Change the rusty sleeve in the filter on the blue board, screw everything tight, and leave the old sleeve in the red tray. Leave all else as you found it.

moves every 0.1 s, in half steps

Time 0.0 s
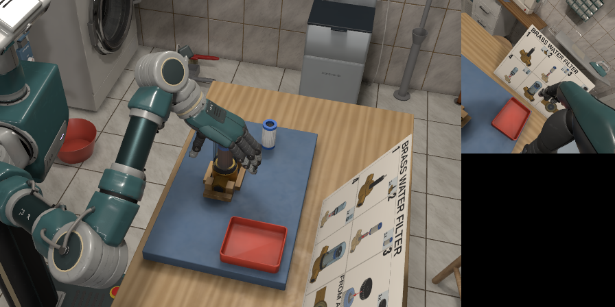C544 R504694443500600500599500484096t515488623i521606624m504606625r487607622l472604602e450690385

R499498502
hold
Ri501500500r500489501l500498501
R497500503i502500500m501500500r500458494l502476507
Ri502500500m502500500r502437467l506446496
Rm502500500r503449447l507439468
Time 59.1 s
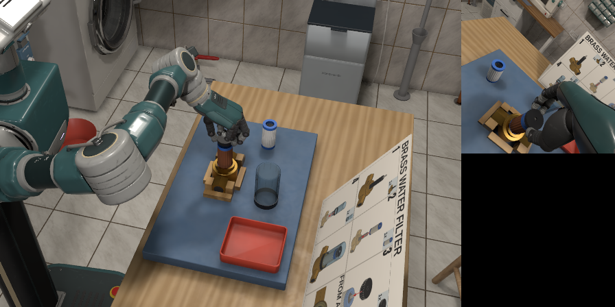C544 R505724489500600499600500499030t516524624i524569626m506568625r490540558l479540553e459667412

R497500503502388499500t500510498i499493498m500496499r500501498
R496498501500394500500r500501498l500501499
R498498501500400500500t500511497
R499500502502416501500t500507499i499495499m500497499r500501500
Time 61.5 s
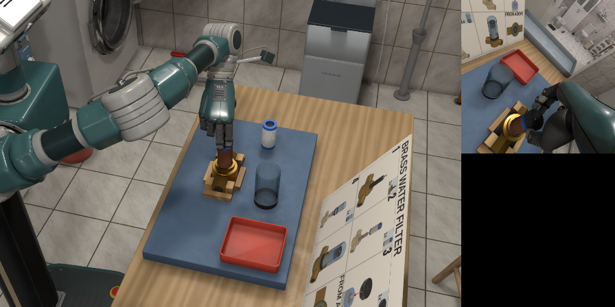C544 R505724489500600500492500400032t515522625i524570626m506569626r490540566l479539559e464665446

R498500501500496500500t500507498i499496499m500495498
R498502501500462500500t502518495i499491497m500491496r500500498l500501498e505508475
R498500501500418500500t502524493i499488497m499488495r500500497l501500497e505508446
R498500501500392500500t502522494l501501497e486480433
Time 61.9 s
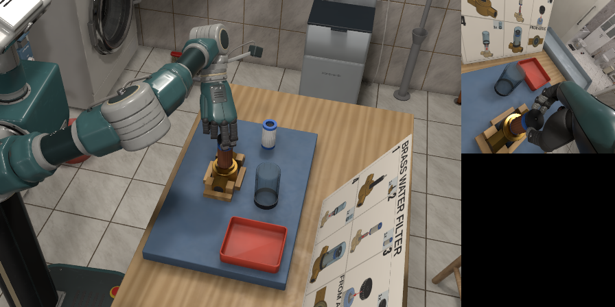C544 R505724489500600500530500405029t516524624i524568625m506568625r491540564l479539557e465666441

R498500501500384500500m500488496r500500497l501501498
R496500501499384498500t501522494m500489497r500500497l500500498
R498500501500384500500t501520494m500490497l500500498
R498500501500384500500t500518495i498491498m500491497r500500497l500500498
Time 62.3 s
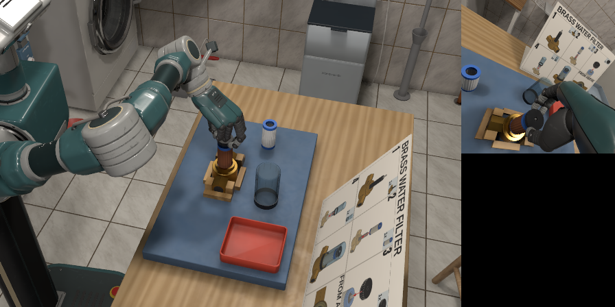C544 R505724489499600499591500458029t516524624i524568625m506568625r491540560l479540555e460663423

R498500501500384500500t500516496i498492498m500492497l500501498
R498498501502386499500t499515496r500501497l500501498
R498498501502388499500t499514497i499492498m500493498l500501498
R498498501502394499500t499513497
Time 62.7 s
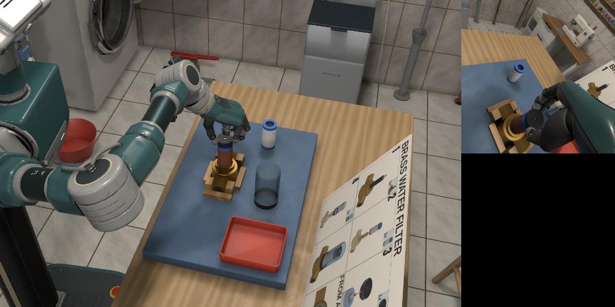C544 R505724489500600499593500538029t516524624i524569625m506568625r491540557l479541552e457672403

R498498501502400499500r499501499l500501499
R499498502502418499500t499508498i499496499m500496498
R501498502502452499500t500501500i500499500m500499500r500500501l500500501
Rt500499500i500501500m500501500r501499501l500499501
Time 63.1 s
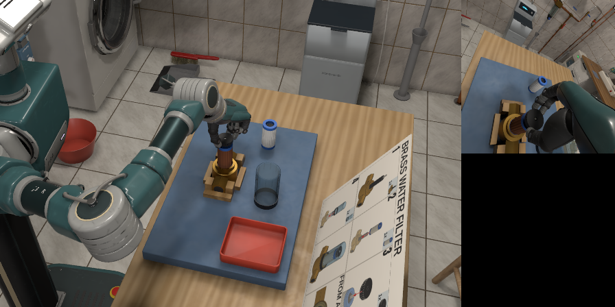C544 R505724489501600500564500577031t516523624i524570625m506569626r490541557l478542552e456683396

Rt500498500i500501500m500501500
R498498501501516502500t500498500i500502500m500502500
R496498501501552502500t500498500i500502500m500502500
R497500503499582502500t500494500i500507500m500507500r500500502l500500502
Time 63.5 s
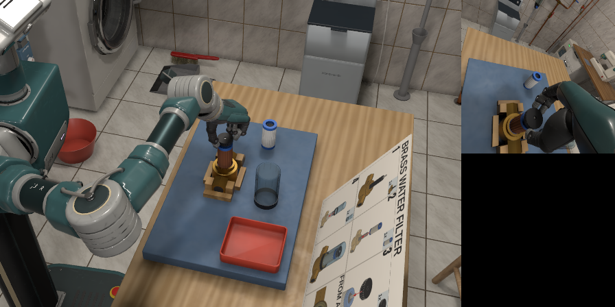C544 R505724488500600500581500559036t516521624i524573626m506572626r491540558l478541552e456680396

R495500506498600501500t499495500i499507499r500499503l501499504
R499500504500608500500t499496500i500504499r499501505l500499503e513436571
R499500504500610500500r499500504l500500503
R499500502498610501500i500499500l500500502
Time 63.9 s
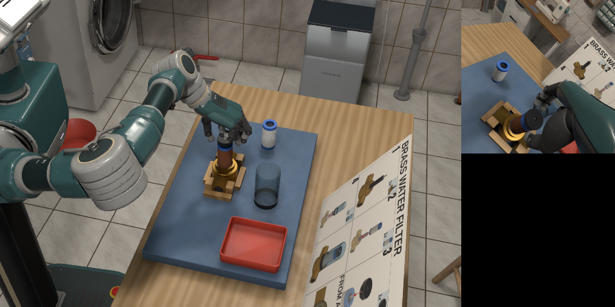C544 R505724489499600501599501487046t515516624i524578625m506577626r490540563l478540557e458668409

R499502502498612501500r500500502
R499500502498612501500r500500502l500500501
R497502503498612501500r500500502l500500501e514484604
R497500503498610501500e507486602
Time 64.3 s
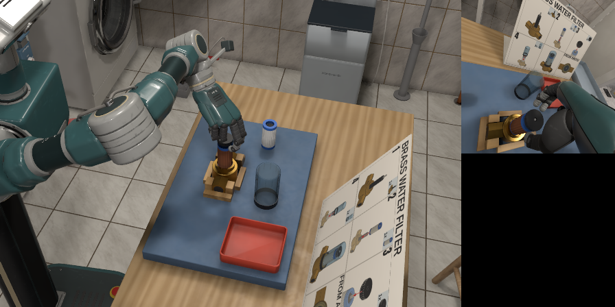C544 R505724489501600501560500420046t515516624i524578625m506577626r490540565l478540558e462663430

R497500503498610501500e521524584
R499500502499612502500t500503500i500498500m501496499l501499501e523536570
R498504501499612504500t500505500i500492500m501494499e507512573
R496500501499602502500i500491500e490486572
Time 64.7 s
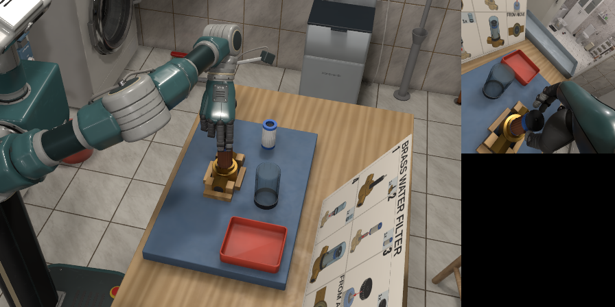C544 R505724489499600500484500401039t515519624i524573625m507573625r490540566l479539559e464665446

R497498503499564498500t500504500i500496500m500495500
R498496501499526498500t500504500i500497500m500496500
R498500499i500501500
Rt500499500m499500500
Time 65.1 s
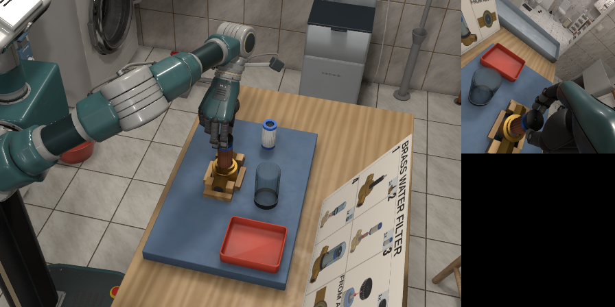C544 R505724489500600499465499406033t515522624i524570625m507569625r490540566l479539559e463664451

R498500501500492500500t501514497i499495499m499495498r500501499l500500499
R498502501501454502500t502527492i499487497m499488496r500500497l500500497e505508474
R498502499501414502500t503535487i498483495m500484493e513518444
R498500499502394499500t503531489i498484496m500485494r500500497e512518428
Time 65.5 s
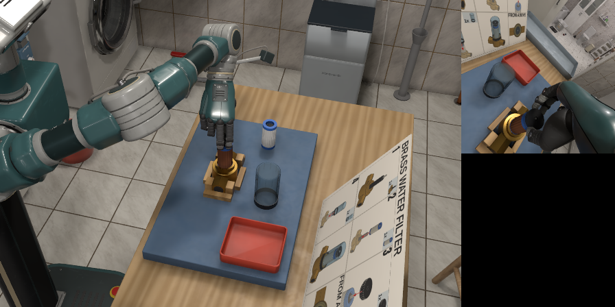C544 R505724489499600500505500400028t516525624i524569625m506568624r490540563l479539557e464665446

R498498501501390498500t502530490m500485495r500500497l501501498e490484432
R498500501499388498500t502527491i498486497m500487496l501501498
R498500501499388498500t501524493i499488497m500489497r500500497l501501498e476476419
R498500501500388500500t501519495i499491498m500491497l500500498e484504405
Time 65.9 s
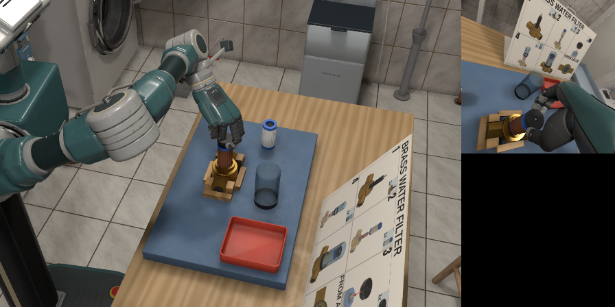C544 R505724489500600500575500434029t516525624i524569625m506568625r490540560l479540554e461662431

R498500501500390500500t500515496i499493498m500493498r500501497l500500498
R498500501500390500500t500512497i499494498m500495498l500500498
R498500501500390500500t499510498i499495499m500496499l500501498
R498498501500390500500m500495498r499501498
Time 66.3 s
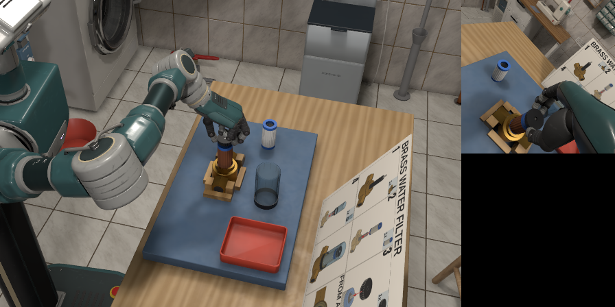C544 R505724489500600499600500508030t516524624i524570625m506568625r490541557l479541552e458668410

R498498501502390499500t500514497i499492499m500493498
R498498501502394501500t500516496i499491498m500492497r499501499l500501499
R498498501502402501500t500513497i499492498m500493498
R501500502502432499500t500506499i499497499m500497499
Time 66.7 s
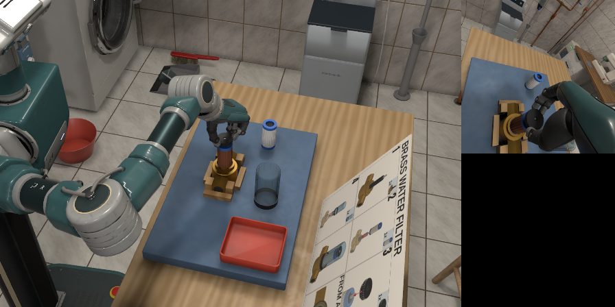C544 R505724489500600499569500572030t516524624i524570625m506568625r490542556l478542551e456680397

R499500502502468499500t500499500i500501500m500501500l500499501
R497498503t500499500i500501500
R499496502501502502500t499498500i500502500m500502500
R499498502501528502500t499498500i500502500m500502500
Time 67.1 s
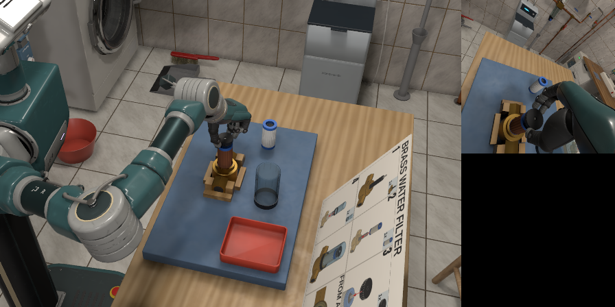C544 R505724489500600500565500576034t516522624i524572625m506571625r489542556l478541552e456683395

R497498503501564502500t500496500i500504500m500504500
R497500503498590501500t500494500i500505500m500507500r501499504l500500502
R497500505498602501500l501500503e507434558
R499500504500608500500t499497500r500499507l501499503
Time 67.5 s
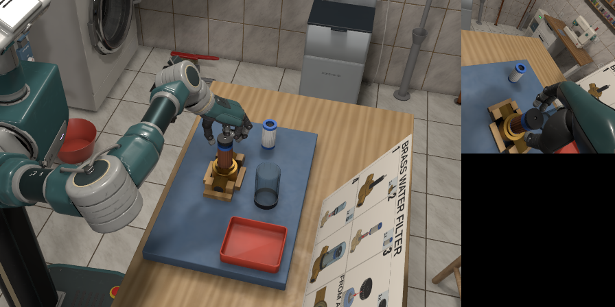C544 R505724489499600500598501521045t516517624i524577625m506577625r490541560l478541554e456672402

R499500502500612500500l501498504
R499500502498616501500r500500504
R499500502498616501500r500500502l501499503
R499500502498616501500r500500502l500500502e520480609
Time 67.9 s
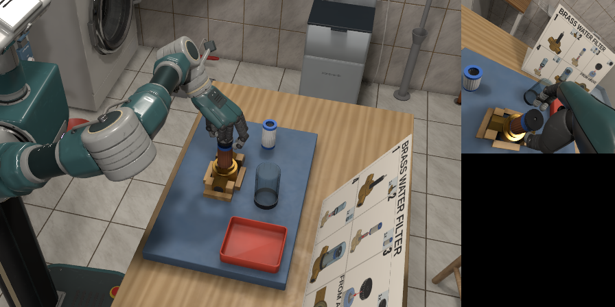C544 R505724489500600501582501443047t515516624i524578625m506578625r490540565l479539558e460664422

R498502501496616501500e513486607
R497500503498616501500t500504500i500496500m500496500l500500501
R497500503499614502500t500505500i500495500m500495500e525534578
R497500503499600502500t500505500i500495500m500495500e517528564
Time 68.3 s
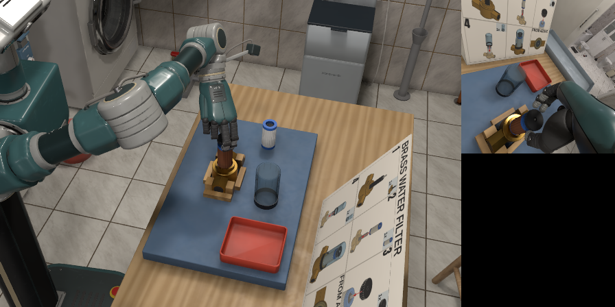C544 R505724489500600500514500401039t515520624i524574625m506574625r490540566l479539559e464664441

R498502501499560502500t500504500i500495500m500495500
R496498501500522500500t500504500i500495500m500495500
Rt500504500m500496500
Rt500508498i499496499m500496498
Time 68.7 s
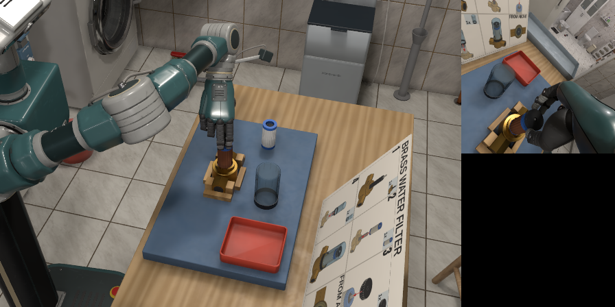C544 R505724489500600500497500400032t515522625i524569626m506569626r490540566l479539559e464666445

R498502501500486500500t501521494i499490497m500491496r500500497l500501498
R498502501500444500500t502529490i498487496m500488495l501500497e502504466
R498498501500406500500t502525492m500490496r500500497l501501497e488480445
R498498499500388500500t502524493m500489497r500500497l501501498e478466432
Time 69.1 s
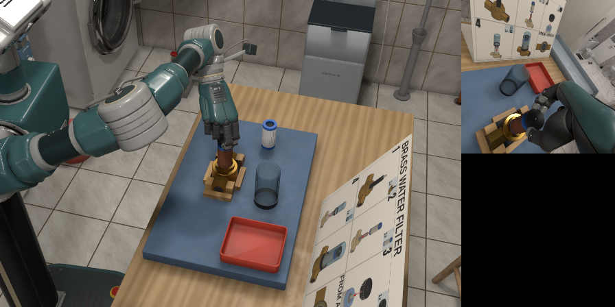C544 R505724489499600500541500409029t516525624i524568625m506569624r490540563l479540556e464664439

R498500501499386498500t502523493r500500497l501501498
R498500501500386500500t501521494i499489497m500490497r500500497l500500498
R498500501500386500500t500519495i499490498m500491497r500500497l500500498
R498500501502386499500t500516496i499491498m500493498l500500498
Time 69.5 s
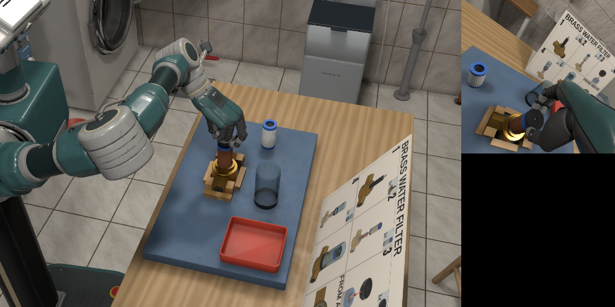C544 R505724489500600499595500468029t516525624i524569625m506568625r490540559l479540553e459662421

R498498501502386499500t500515496i499492498r500501497l500501498e476538392
R498498501502388499500t500513497i499493498m500494498
R498498501500390500500t500512497l500501499
R498498501502396499500m500494498r500501499l500501499
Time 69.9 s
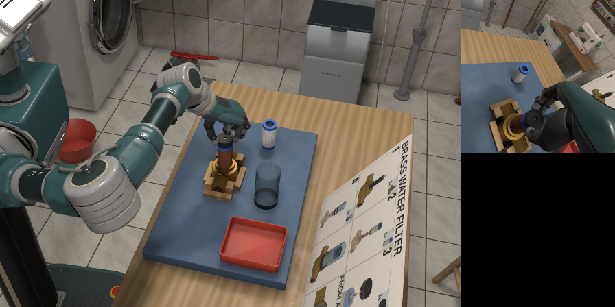C544 R505724489500600499589501546029t516524624i524569625m506569625r490541557l478541552e455672401

R499498502502404499500
R499498502502432499500t500505499i499497499m500497499
R501498502502468501500t500499500i500501500m500501500r500499500l500499501
R499498502t500499500i500501500
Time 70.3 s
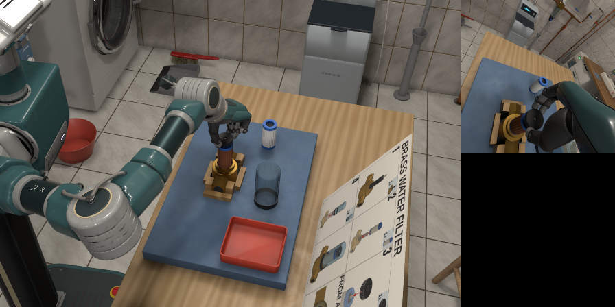C544 R505724489500600500563500577032t516523624i524570625m506570625r490541557l478541551e456681396

R498498501500502500500t500498500i500501500m500502500
R496498501500528500500t500498500i500502500m500502500
R497498503500564500500t500496500i500504500m500504500e493450519
R497498505500588500500t499494500i500507500m500506500r500499502l501499503
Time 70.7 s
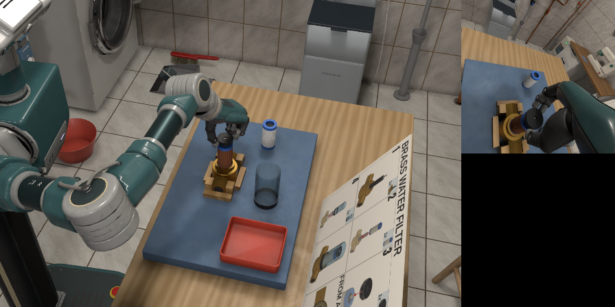C544 R505724489500600500583500555039t516520624i524574625m506574625r490541557l478541552e455677397

R497500505498600501500r500499506
R499502502499608502500i499503500r500500505
R499502502500614500500r500500503l500500502
R499500502500616500500r500500502e519454607
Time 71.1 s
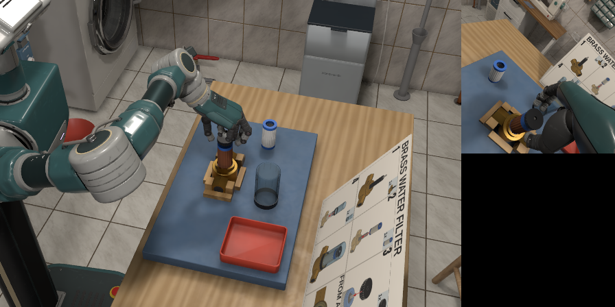C544 R505724489500600501598500481047t515516624i523578625m506578625r491540562l479540556e457665411

R499500502498616501500i500499500r500500502l500500502
R499500502498616501500
R499502502498618501500r500500502l500500502
R499502502499618502500t500503500i500497500m500497500r500500502l500499503
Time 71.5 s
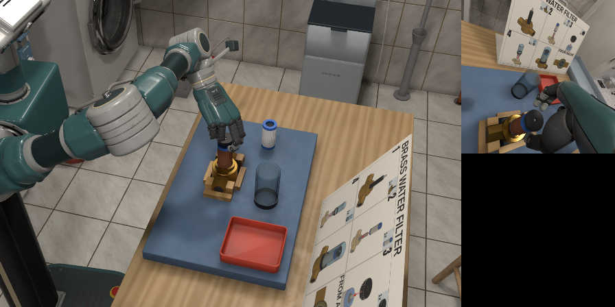C544 R505724489501600501552500414046t515516624i524578625m506578625r491540565l478540558e461661433

R497500503499616502500t500505500i500492500m500495500e528540579
R497500503499606502500i500495500m500495500e517532566
R496502501499566502500t500504500i500495500m500495500
Rt500503500i500496500m500495500
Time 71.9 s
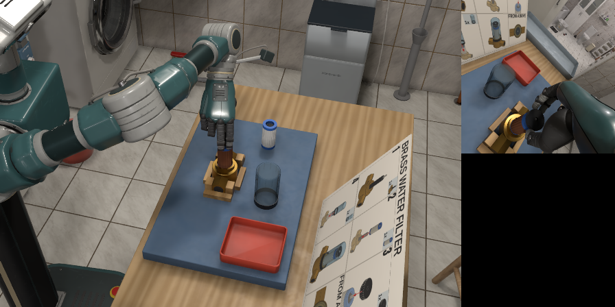C544 R505724489500600500494500400035t515521624i524571625m506571625r491540566l478539560e464665446

Rt500503500m500496500
Rt500504500i500499500
R498500501500490500500t500509498i499496499m500496498l501500499
R498500501500450500500t501523494i499489497m500490496r500500498l501500497e503504468
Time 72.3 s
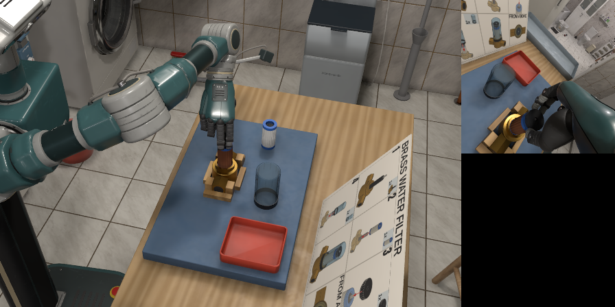C544 R505724489500600500500500400031t516523624i523569625m506569625r491540566l479539559e464665446

R498498501500410500500t503533488i498483495m499485494r500500497
R498498501502390499500t502530489i498484495l501500497
R496498501499388498500t502529490m499485495r500500497l501501497
R496498499500388500500t501527491i498485496m500486495r499500497
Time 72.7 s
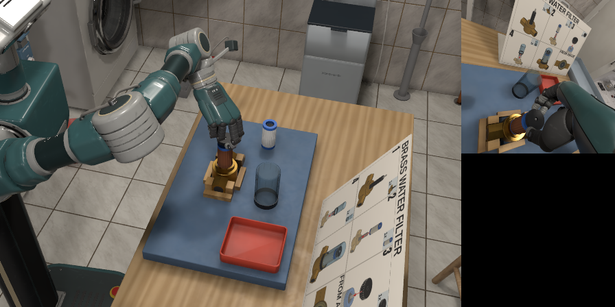C544 R505724489500600499570500428028t516525624i523568625m505568625r491540562l480539555e463664432

R498496499500388500500t501525492i499486496m500487495l500500498
R498496501502386499500t500521494i499488497m501489496r500500497l500500498
R498496501502386499500t499518495i499490498m500491497l500500498
R498494501502388499500t499516496i499491498m500492497r500501497l500501498e475540401
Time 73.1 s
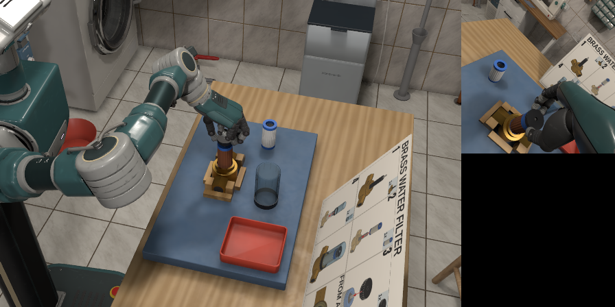C544 R505724489499600499600501502029t516524624i524568625m506568625r491540559l479540553e459668411

R498494501502390499500t499514497i499492498m500493498
R498494501501394498500t499512497i499493498l500501499
R498496501502402499500m500493498r500501499l500501499
R501494502502430499500
